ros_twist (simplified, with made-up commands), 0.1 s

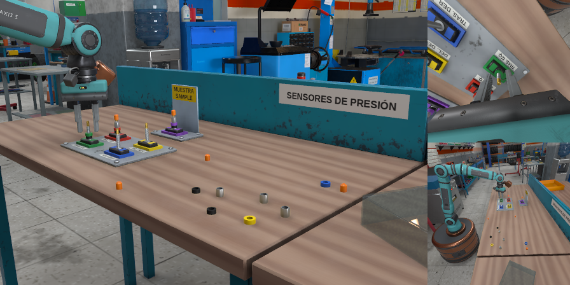R 663 298 55, 0 0 -100, -97 24 0, 30. Camera 543 -873 296, 36 90 -25, 92 -38 -2

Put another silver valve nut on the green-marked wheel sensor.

twist: {linear: {x: 0.010, y: -0.034, z: 0.170}, angular: {x: -0.06, y: 0.04, z: 0.29}}
gripper: {position: 0.030}
